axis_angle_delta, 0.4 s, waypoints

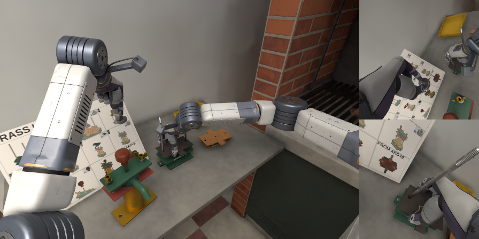R 669 -27 69, 0 7 -100, 100 -1 0, 66, tips 15 7 125, 24 88 125, 7 88 125, -9 40 59, -21 40 53. L 657 137 298, 0 0 -100, -86 51 0, 2, tips 13 -34 124, 16 -58 125, 6 -45 62, -10 -43 55, -22 -42 51. Base. Camera 156 277 592, 68 -48 -55, -59 -81 -3

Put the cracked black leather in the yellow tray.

right position: 0.0 -0.1 9.8; gripper: 5.1; thumb: 0.2 3.6 -0.6; index: -0.2 -1.8 -0.1; middle: -0.1 -1.9 -0.3; ring: -0.1 0.1 -0.1; little: 0.0 0.1 -0.2
left position: 0.0 0.0 0.0; gripper: 0.0; thumb: 0.4 -1.4 -0.4; index: 0.3 1.4 -0.5; middle: 0.0 0.0 0.1; ring: 0.0 0.1 0.0; little: 0.0 0.0 0.1
